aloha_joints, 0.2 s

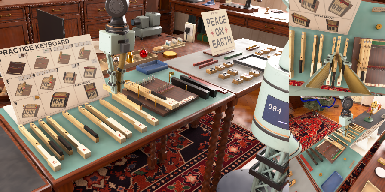R joints 42 44 108 1 27 47, 585 -501 101, 2 -1 -100, -100 -1 -2, 11. Torso joints 166. Base. Camera 1239 387 624, -60 -66 -45, -75 66 3
[0.736, 0.761, 1.893, 0.010, 0.467, 0.814, 0.06, 0.166, 0.000, 0.000, 0.000]

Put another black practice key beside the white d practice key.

[0.782, 0.716, 1.959, -0.006, 0.464, 0.765, 0.00, 0.166, 0.000, 0.000, 0.000]
